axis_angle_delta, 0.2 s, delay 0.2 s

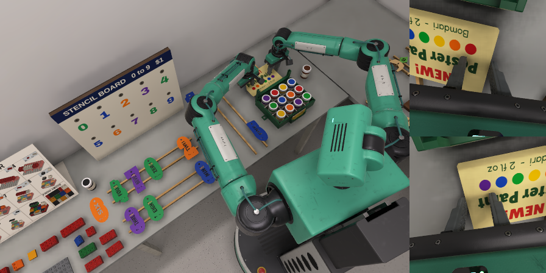R 711 -245 26, -2 9 -100, -17 98 9, 36. L 685 -91 24, 3 -19 -98, -17 97 -19, 36. Base. Camera -45 404 1221, 43 -14 -89, -42 -90 -7

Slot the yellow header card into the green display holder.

right position: -0.1 0.3 -0.3; rotation: 0.96 0.28 0.09 0.8; gripper: 3.4
left position: -0.1 -0.3 -0.1; rotation: -0.95 -0.28 -0.10 1.0; gripper: 3.4
base: 0.0 0.0 0.0
